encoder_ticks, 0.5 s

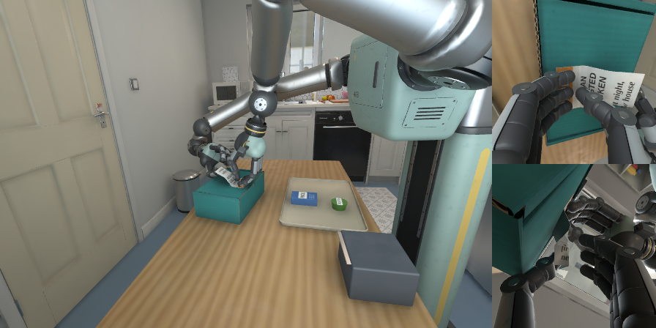R joints 79 17 -112 46 -45 95 -19, 539 -17 121, -57 82 -7, -54 -31 78, 20, tips 0 -22 144, 23 15 146, 0 16 147, -23 14 146. L joints 113 16 -118 119 -58 -9 -9, 484 22 94, 30 -11 -95, 90 -31 32, 2, tips 0 11 145, 23 -8 146, 0 -8 146, -23 -8 146. Torso joints 576. Base. Camera 425 684 359, 6 -95 -32, -100 -5 -4
2952,2240,775,2573,1533,3132,1827,20,0,-22,144,23,15,146,0,16,147,-23,14,146,3336,2231,708,3404,1386,1950,1945,2,0,11,145,23,-8,146,0,-8,146,-23,-8,146,576,0,0,2048

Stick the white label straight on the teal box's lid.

2954,2238,774,2569,1534,3136,1830,22,0,-23,145,23,15,147,0,16,147,-23,16,146,3330,2229,704,3400,1389,1947,1941,9,0,11,145,23,-15,149,0,-15,149,-23,-15,149,575,0,0,2048
